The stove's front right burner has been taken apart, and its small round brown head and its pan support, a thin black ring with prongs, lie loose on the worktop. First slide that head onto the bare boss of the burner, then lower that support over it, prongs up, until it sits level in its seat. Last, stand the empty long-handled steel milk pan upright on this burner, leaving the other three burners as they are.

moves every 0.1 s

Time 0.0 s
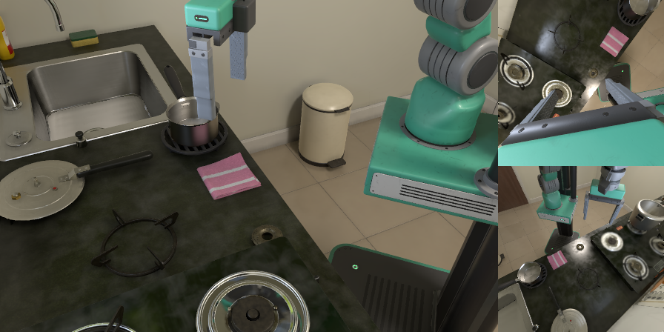C540 R492587398500600500535500594110e574531441

R500500500500500500480
R502505501
R504514502
R507527505500503500500
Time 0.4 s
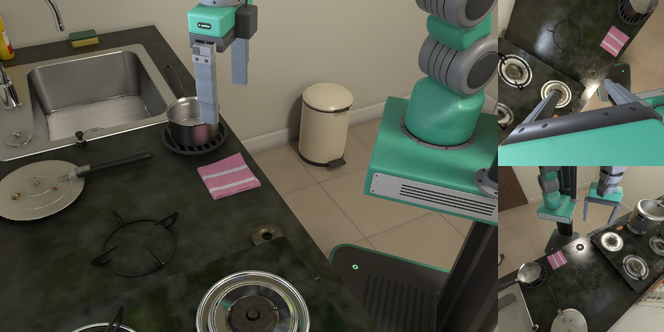C540 R493591399500600500535500594101e575530441

R511541507500506500500
R514551509500508500500
R514553509500508500500
R514554509500509500500
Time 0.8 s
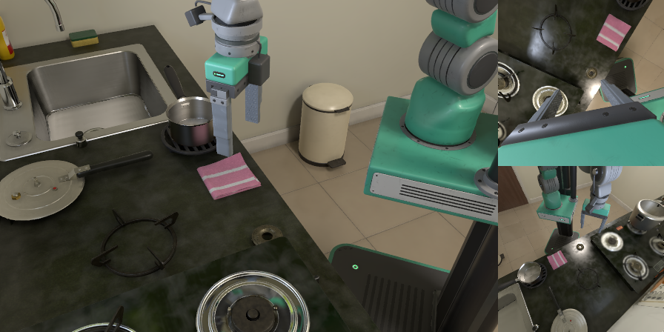C540 R498611402500600500545500589090e579528444

R515555509500509500500
R515554509500509500500
R515554509500509500500
R514555509500510501500
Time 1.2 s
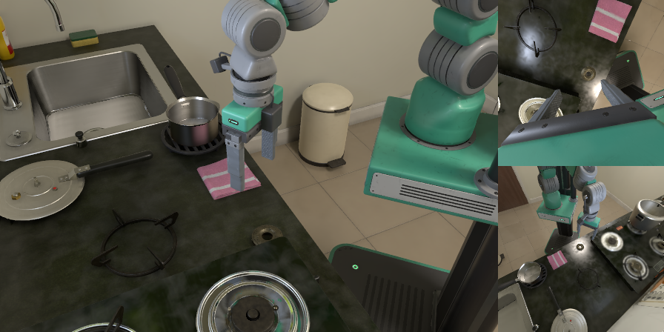C540 R504634405501600500556499583090e580528444

R515555509500510501500
R514555509500509500500
R512554508499508500500
R510551506499507500500
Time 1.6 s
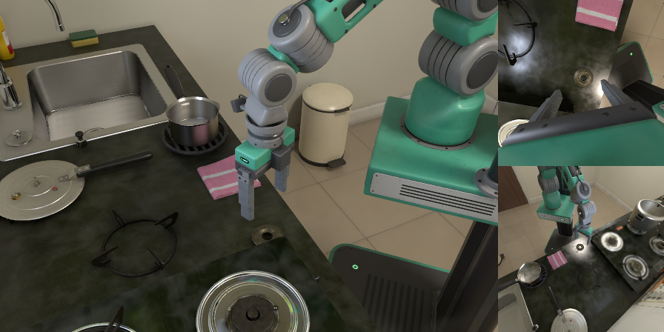C540 R509656409501600500566500575090e576531443

R507543504500505501500
R504532502
R502521501
R501512501
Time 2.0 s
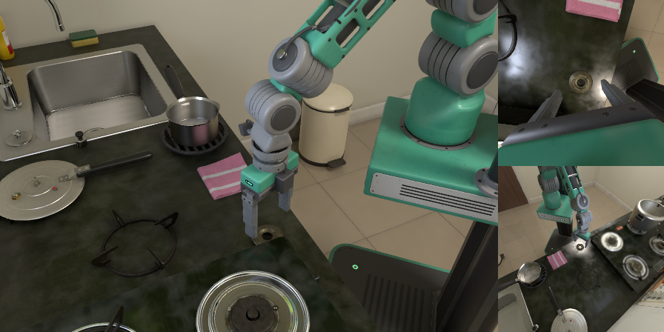C540 R511668410500600500568500573090e571535440

R500506500
R499502500
hold
hold
R500500500
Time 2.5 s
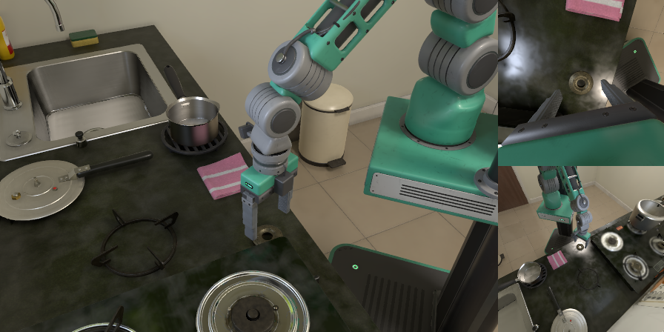C540 R511669410500600500568500573090e570535439

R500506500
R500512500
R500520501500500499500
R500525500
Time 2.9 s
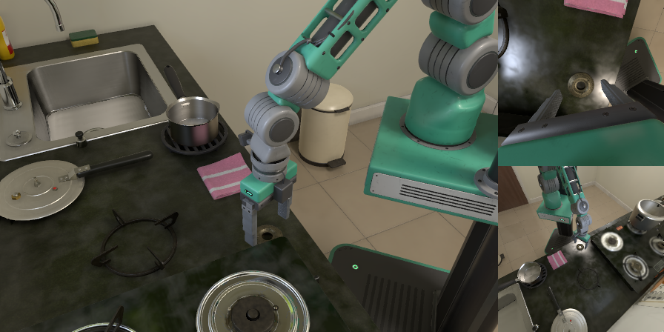C540 R511675410501600500568499573090e567537438

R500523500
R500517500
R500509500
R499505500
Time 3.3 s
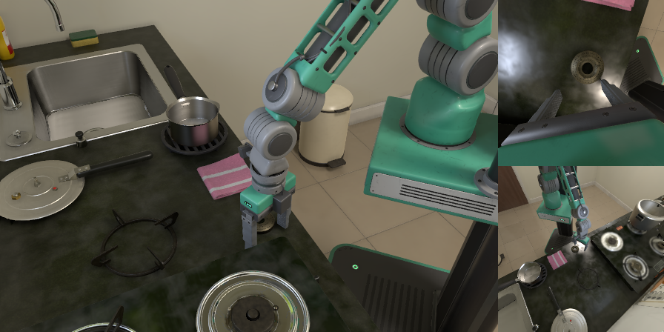C540 R511681410501600500568499573090e563541436

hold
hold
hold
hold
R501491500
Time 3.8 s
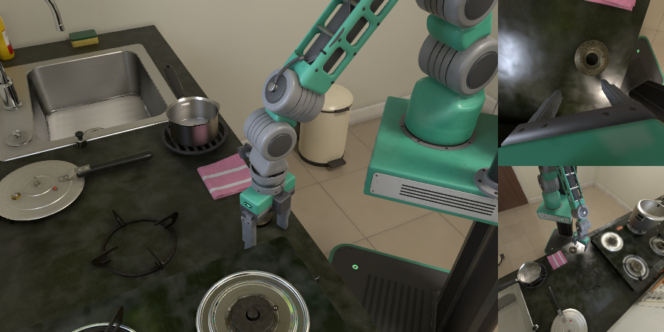C540 R510681410500600500568500573090e563541436

R500482503
R496476514499499500500
R492480528499498500500
R489494534500498500500
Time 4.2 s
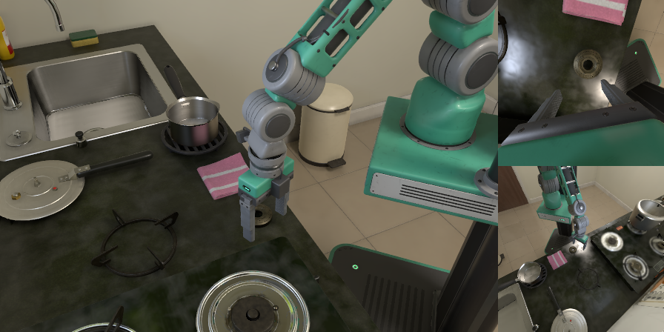C540 R509674415500600499567500574090e567537441

R490509532500498500500
R494520521
R497521509
R500515501
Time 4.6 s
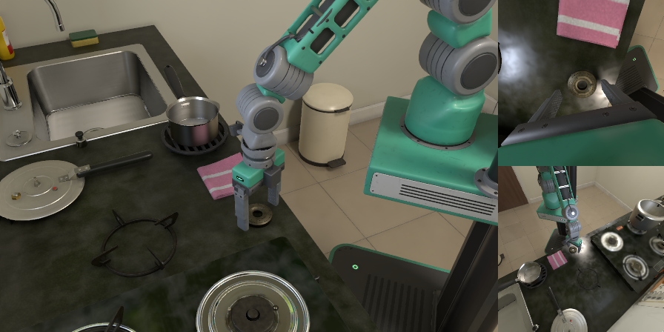C540 R506679424501600499566500575090e562539444

R500508499
R500503500
hold
hold
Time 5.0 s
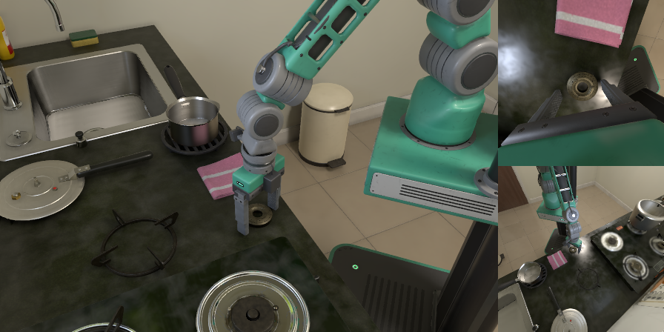C540 R506681424500600499566500575090e561541443

hold
R500491500
R500484501
R499483504501501501500
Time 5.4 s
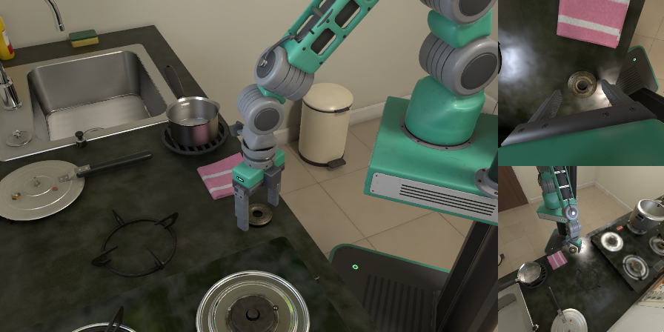C540 R506677424500600499566500575090e563539444

R498492507501502501500
R498505506
R499515503
R500515501
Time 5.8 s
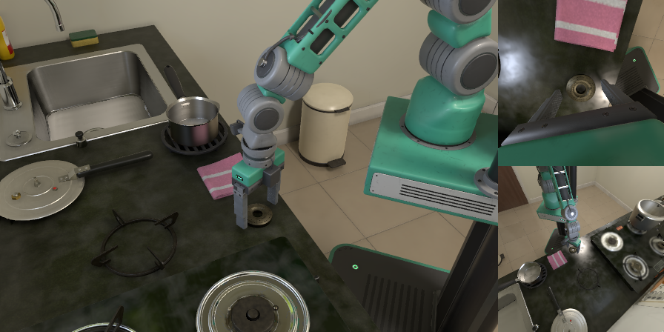C540 R506680426499600500567500574090e563539444

R500509500
hold
R500501500
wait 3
R500500500500500500460
R500500500500500500460
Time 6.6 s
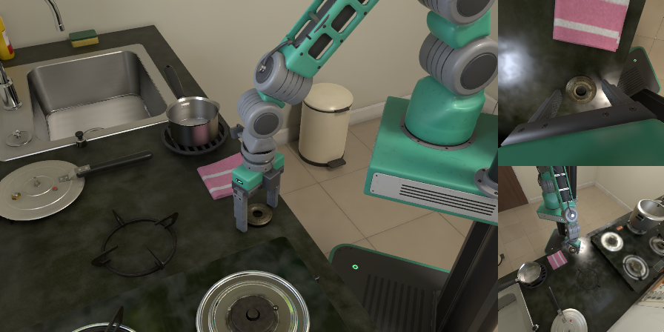C540 R506681426499600500567500574090e561540444

R500500500500500500460
hold
R501500500500500500460
R500500500500500500460
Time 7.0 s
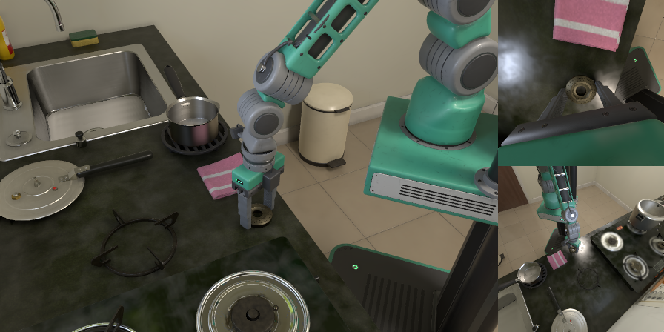C540 R506681426499600500567500574065e561540444

R500500500500500500460
R500500500500500500490
R500495500500500500490
R500487500500500500490
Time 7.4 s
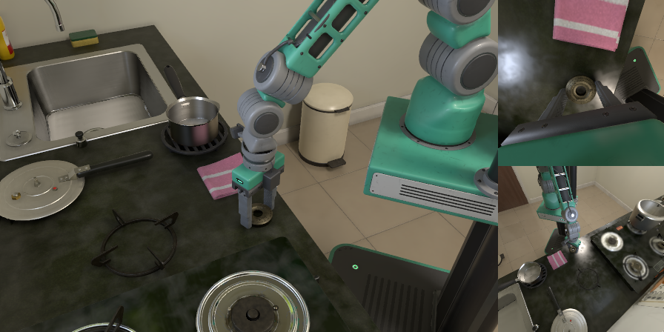C540 R506680426499600500567500574065e562540444

R499474497
R499460491
R499452483
R499451476
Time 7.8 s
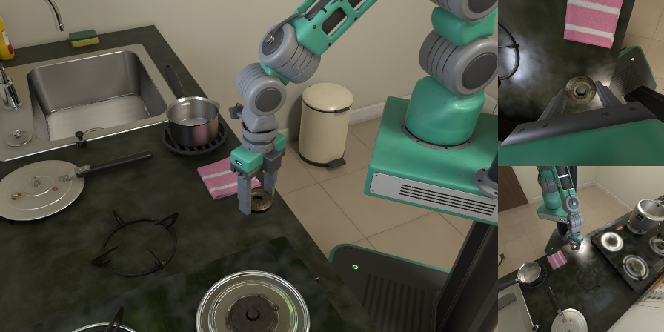C540 R506664422499600500567501574065e570534445

R499454470500500499500
R498457465
R498462460
R498469455
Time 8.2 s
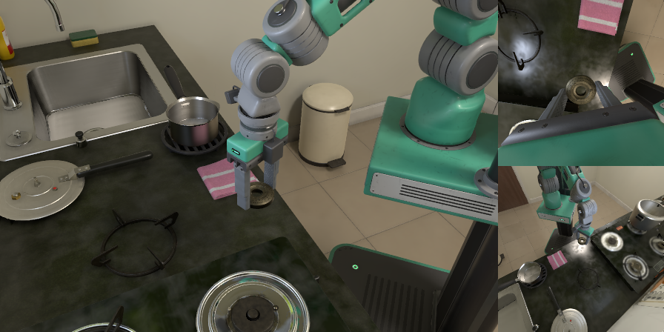C540 R505648407499600500568500574065e576531443

R498477450
R497484447
R498490446
R498493445
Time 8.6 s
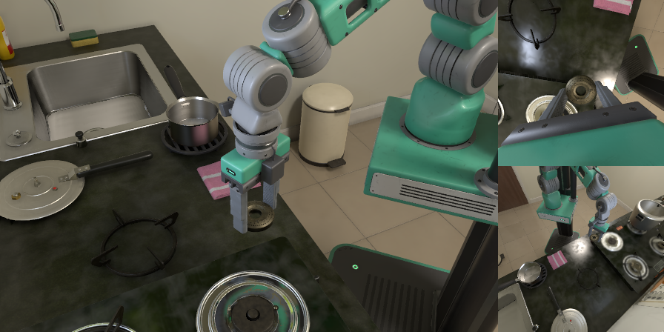C540 R504642385500600501568500574065e573534435

R498494445
R497495445
R497495446
R498495449
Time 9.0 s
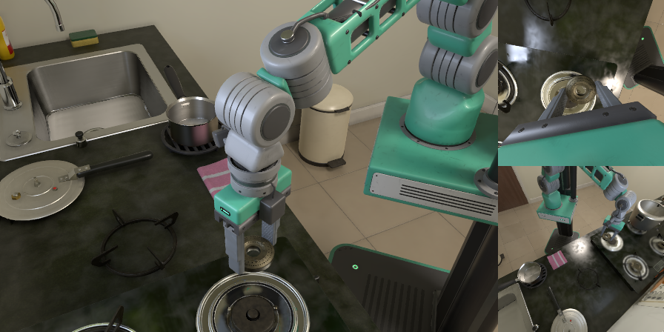C540 R503640363500600501568500574065e568541424

R499496457
R499497465
R499497475
R499498484
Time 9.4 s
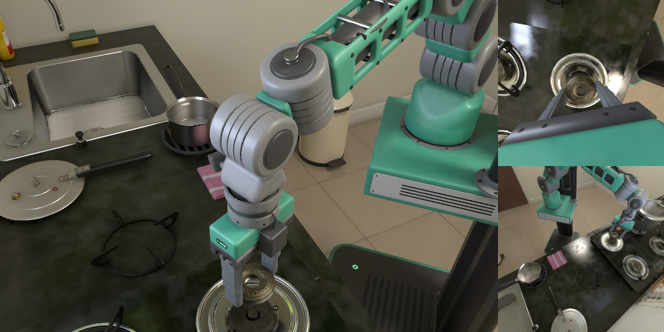C540 R502639350500600500568500574065e565548416

R499498491
hold
R500499499
R500499500
hold
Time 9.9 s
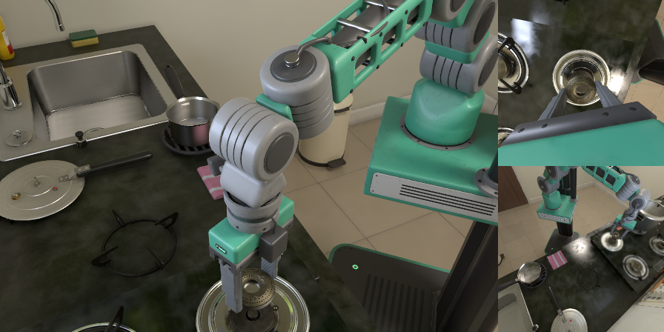C540 R502639348500600500568500574065e565550414

hold
hold
R501506501
R501513500
R501523500
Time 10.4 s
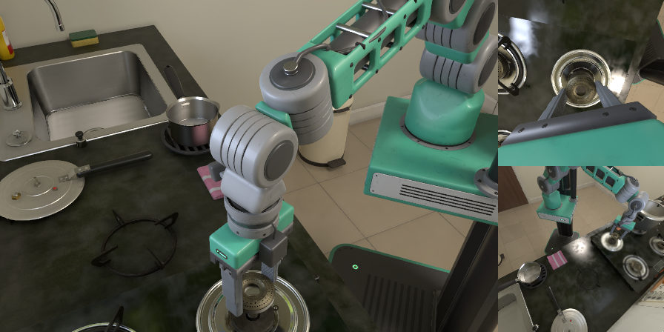C540 R502642348500600500568500574065e565550414

R501528500
R501527501
R501520501
R500513500
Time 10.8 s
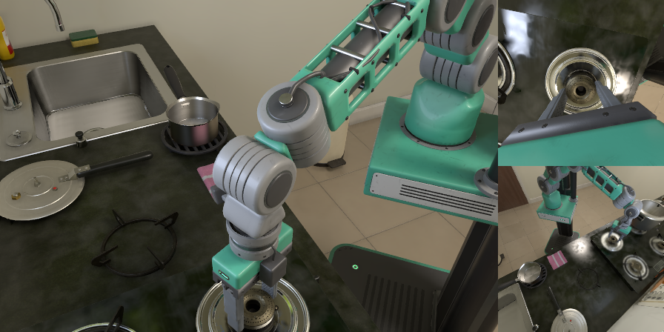C540 R503652349500600500568500574065e563553413

R500509500
R500506500
hold
R500501500
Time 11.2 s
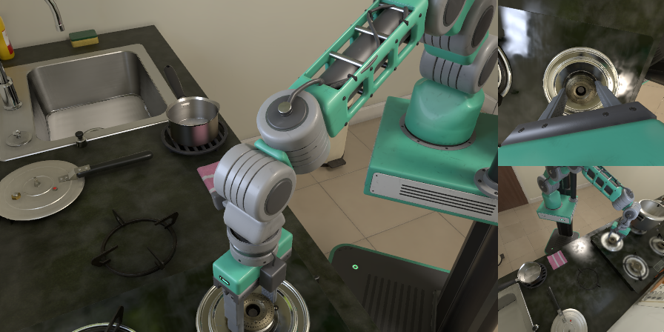C540 R503654348499600500568500574065e563554412

hold
hold
R500501501500500500519
hold
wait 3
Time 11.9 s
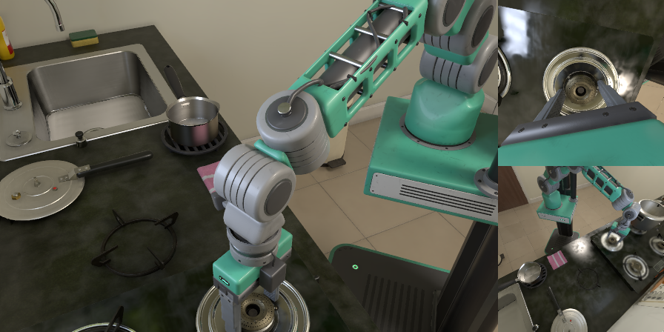C540 R503655349500600500568500574081e563554412

hold
hold
hold
R500495500
R500486500
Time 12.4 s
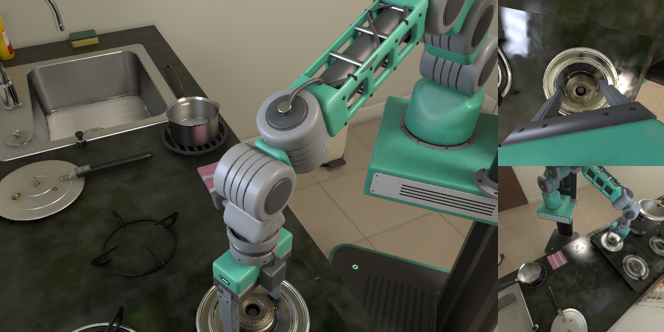C540 R503653349499600500568500574084e563554412

R495478507
R486474521500501500500
R477479534499502500500
R472489544499502500500
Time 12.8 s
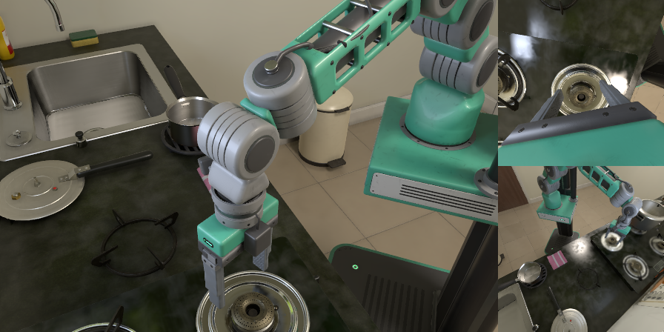C540 R496645358499600499569501573084e563549417

R470497547499502501500
R468500549498502501500
R467500549498502501500
R468503549499502501500
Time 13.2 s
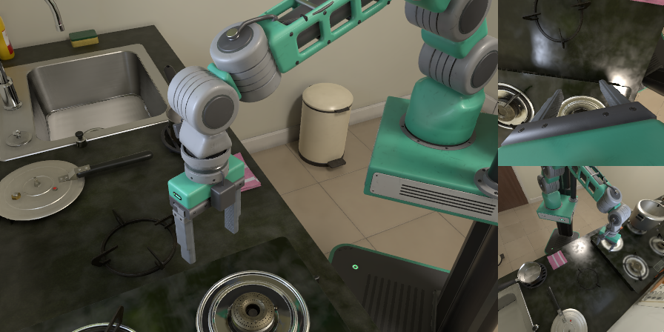C540 R483645378498600496571504571084e559546427

R468505548499503502500
R469509547499503502500
R468512547499502502500
R469517546499502502500
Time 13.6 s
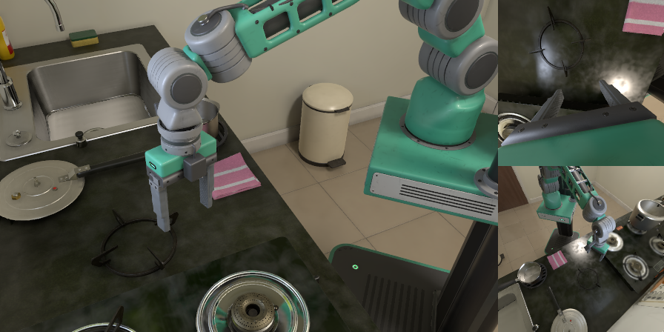C540 R471648397496600494573507568084e554547435

R470520546499503502500
R470522545499503503500
R473523539
R480526531500501502500
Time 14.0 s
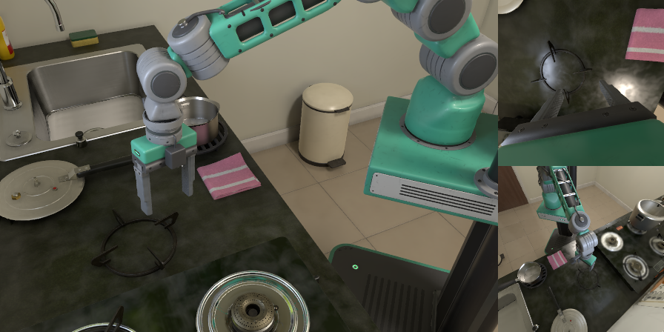C540 R460658414493600493575510566084e547552441

R487524520
R494519510
R497512503
R499506501
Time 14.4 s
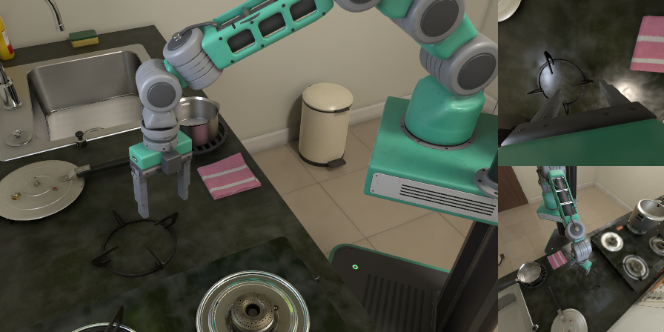C540 R457665418492599493575510566084e544557443

hold
R501501500
hold
hold
hold
